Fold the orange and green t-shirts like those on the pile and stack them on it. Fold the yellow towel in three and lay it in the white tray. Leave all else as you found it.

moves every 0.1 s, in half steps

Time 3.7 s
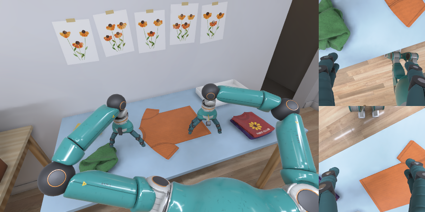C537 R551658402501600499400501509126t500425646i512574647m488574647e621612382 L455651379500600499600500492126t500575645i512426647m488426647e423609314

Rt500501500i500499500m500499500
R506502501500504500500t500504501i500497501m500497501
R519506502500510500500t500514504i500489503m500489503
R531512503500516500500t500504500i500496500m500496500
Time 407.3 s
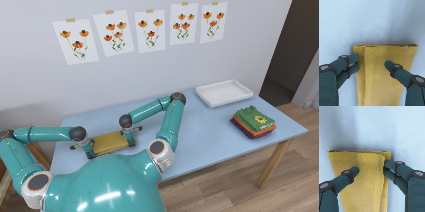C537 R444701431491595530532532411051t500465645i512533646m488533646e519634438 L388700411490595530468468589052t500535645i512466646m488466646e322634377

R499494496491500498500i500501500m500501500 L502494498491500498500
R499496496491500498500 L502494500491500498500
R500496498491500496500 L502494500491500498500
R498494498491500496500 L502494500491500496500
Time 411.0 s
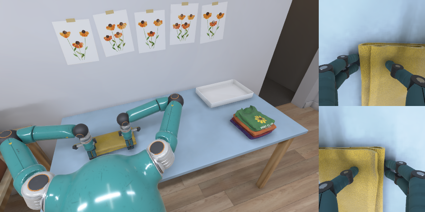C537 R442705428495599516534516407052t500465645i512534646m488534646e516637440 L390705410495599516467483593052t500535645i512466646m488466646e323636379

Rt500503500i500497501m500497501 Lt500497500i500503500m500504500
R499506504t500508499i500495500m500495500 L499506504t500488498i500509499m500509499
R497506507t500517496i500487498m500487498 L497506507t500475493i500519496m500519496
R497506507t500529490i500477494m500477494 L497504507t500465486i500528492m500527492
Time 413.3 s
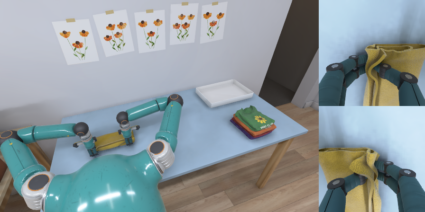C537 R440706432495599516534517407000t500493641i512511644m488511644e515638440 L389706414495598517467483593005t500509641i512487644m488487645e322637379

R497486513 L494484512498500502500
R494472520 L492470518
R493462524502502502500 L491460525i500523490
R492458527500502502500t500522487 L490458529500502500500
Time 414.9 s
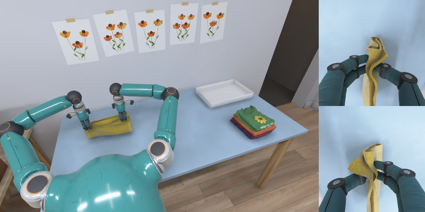C537 R433674455496599514531514406000t500493641i512510644m488510645e509625438 L381673438496599513469487594005t500510642i512487645m488488645e329625381

R494452518 L492454518
R495452515 L495452515
R497452513 L495452515
R497450513 L497450513
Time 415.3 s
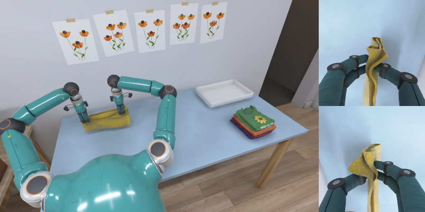C537 R432663459496599514530514406000t500493641i512510644m488510645e506622438 L379662442496599513469486594005t500510642i512487645m488488645e332621382

R496448511500500500500 L496450509
R498450509e484476493 L496450509
R497452507e488474491 L497452507
R499462506 L499460504
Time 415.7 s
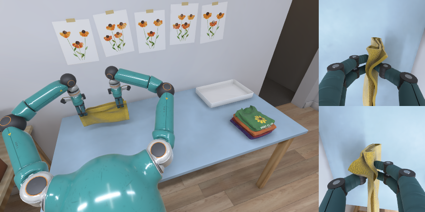C537 R431652461496599513531514406000t500493641i512510644m488510645e503617436 L379651444496599513469486594005t500510642i512487645m488488645e335616383

R501472504 L498472502
R498484502 L498484502
hold
hold
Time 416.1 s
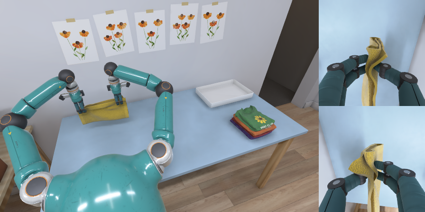C537 R431648462496599514530514406000t500493641i512510644m488510645e501615436 L379647445496599513469486594005t500510642i512487645m488488645e336615383

hold
hold
hold
hold
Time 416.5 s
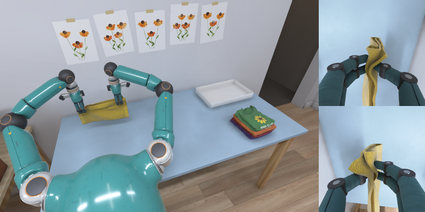C537 R431648462496599514530514406000t500493641i512510644m488510645e501615436 L379647445496599513469486594005t500510642i512487645m488488645e336615383

hold
hold
hold
hold
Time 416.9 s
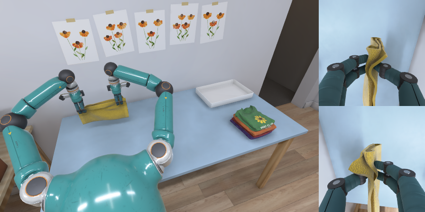C537 R431648462496599514530514406000t500493641i512510644m488510645e501615436 L379647445496599513469486594005t500510642i512487645m488488645e336615383

hold
hold
hold
hold
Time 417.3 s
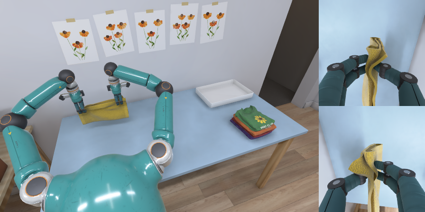C537 R431648462496599514530514406000t500493641i512510644m488510645e501615436 L379647445496599513469486594005t500510642i512487645m488488645e336615383

hold
hold
hold
hold
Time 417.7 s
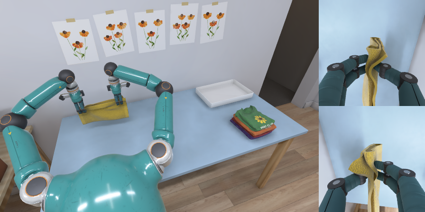C537 R431648462496599514530514406000t500493641i512510644m488510645e501615436 L379647445496599513469486594005t500510642i512487645m488488645e336615383

B500498500
B500496500
R502500500 B500494500
B500492500
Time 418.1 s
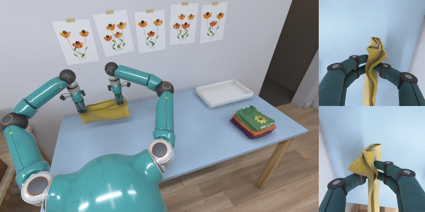C537 R432648462496599514530514406000t500493641i512510644m488510645e503615436 L380647445496599513469486594005t500510642i512487645m488488645e338615384

B499491500
B499490500
B499488500
B499486500
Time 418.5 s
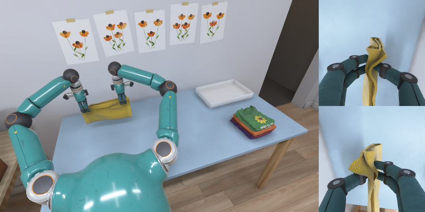C537 R436648463496599514530514406000t500493641i512510644m488510645e507615437 L384647446496599513469486594005t500510642i512487645m488488645e342615385

B499485500
B499484500
B499482500
B499480500
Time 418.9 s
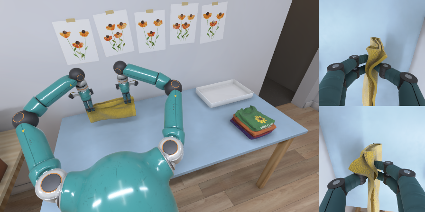C537 R443648465496599514530514406000t500493641i512510644m488510645e514615439 L391647448496599513469486594005t500510642i512487645m488488645e349615387

B499479499
B498477499
B498476500
B498475500
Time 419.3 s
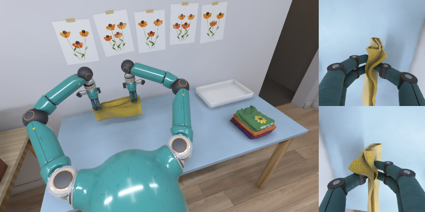C537 R453648467496599514530514406000t500493641i512510644m488510645e524615441 L401647450496599513469486594005t500510642i512487645m488488645e359615389

B499474500
B499472500
B498471500
B498470500
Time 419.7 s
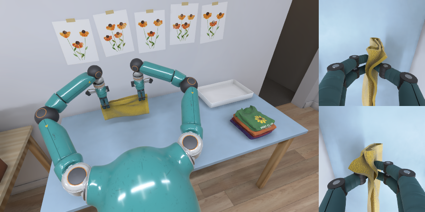C537 R463648470496599514530514406000t500493641i512510644m488510645e536615444 L411647453496599513469486594005t500510642i512487645m488488645e371615392

B498469500
B498468500
B498467499
B498466499
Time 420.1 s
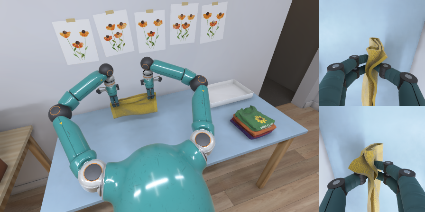C537 R479648474496599514530514406000t500493641i512510644m488510645e550615448 L427647457496599513469486594005t500510642i512487645m488488645e385615396

B497465500
B497464500
B498464500
B498463500
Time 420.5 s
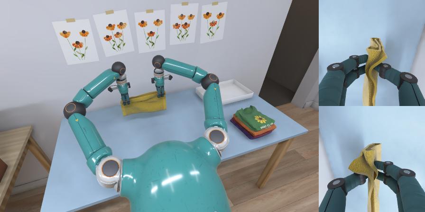C537 R495648477496599514530514406000t500493641i512510644m488510645e565615451 L443647461496599513470486594005t500510642i512487645m488488645e400615400

B497462500
B497461499
B498461499
B498461500
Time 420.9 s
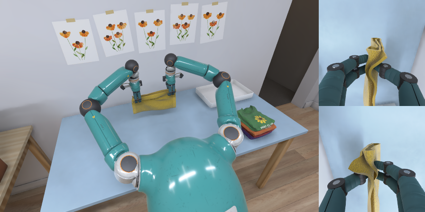C537 R512648481496599514530514406000t500493641i512510644m488510645e582615455 L459647465496599513470486594005t500510642i512487645m488488645e417615404

B497461500
B497460500
B497460500
B497459500
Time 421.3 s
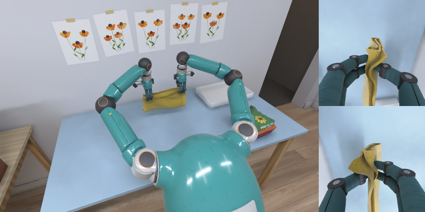C537 R529648486496599514530514406000t500493641i512510644m488510645e599615460 L477647469496599513470486594005t500510642i512487645m488488645e434615408

B498459499
B498460499
B497460500
B497460500
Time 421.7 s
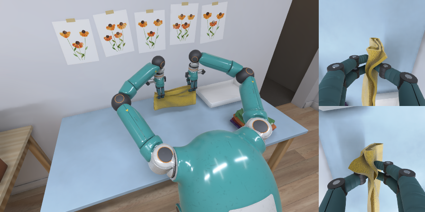C537 R546648490496599514530514406000t500493641i512510644m488510645e617615464 L494647474496599513470486594005t500510642i512487645m488488645e452615412

B497460500
B498460499
B498460500
B497461500
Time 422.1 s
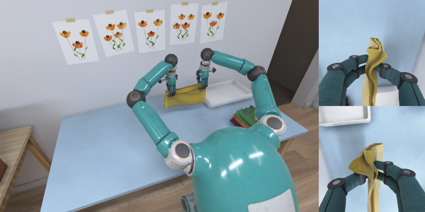C537 R564648494496599514530514406000t500493641i512510644m488510645e634615468 L511647478496599513470486594005t500510642i512487645m488488645e469615417

B497461500
B498462499
B498462499
B497463500
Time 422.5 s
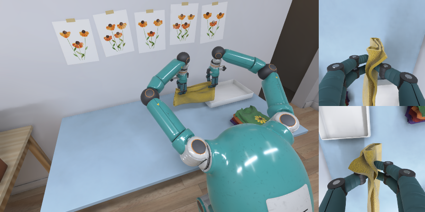C537 R580648498496599514530514406000t500493641i512510644m488510645e651615472 L528647482496599513470486594005t500510642i512487645m488488645e486615421

B497464500
B498465500
B498465500
B498466500
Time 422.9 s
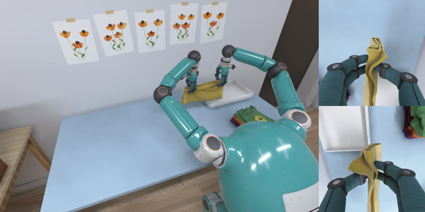C537 R596648502496599514530514406000t500493641i512510644m488510645e666615476 L544647486496599513470486594005t500510642i512487645m488488645e501615425

B498467499
B498468499
B498469500
B498470500
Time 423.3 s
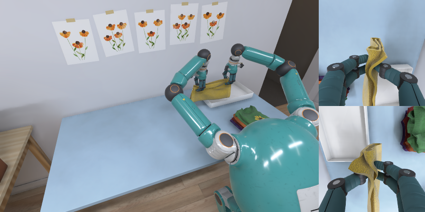C537 R610648505496599514530514406000t500493641i512510644m488510645e680615479 L558647489496599513470486594005t500510642i512487645m488488645e515615428

B498472500
B498473500
B498474500
B498475500
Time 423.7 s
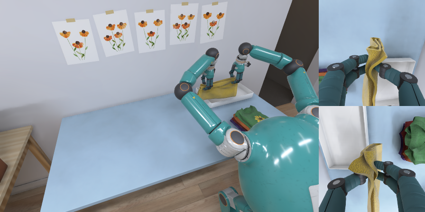C537 R622648508496599514530514406000t500493641i512510644m488510645e692615482 L570647492496599513470486594005t500510642i512487645m488488645e527615431

B499476500
B499478500
B499480500
B499481499
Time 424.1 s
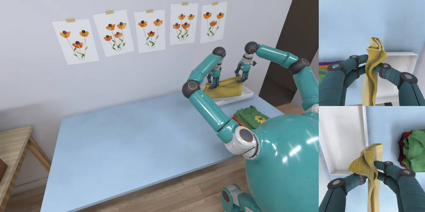C537 R631648511496599514530514406000t500493641i512510644m488510645e702615484 L579647495496599513470486594005t500510642i512487645m488488645e536615433

B499482499
B498483500
B499485500
B499487500
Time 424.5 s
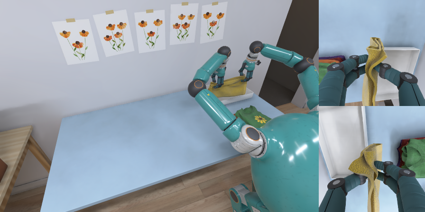C537 R639648512496599514529514405000t500493641i512510644m488510645e709615486 L587647496496599513470486595005t500510642i512487645m488488645e544615435

B499489500
B499490500
B500492500
B500493500
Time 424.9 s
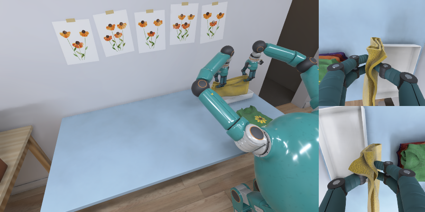C537 R643648513496599514529514405000t500493641i512510644m488510645e714615487 L591647497496599513470486595005t500510642i512487645m488488645e548615436

B500495500
B500496500
hold
hold
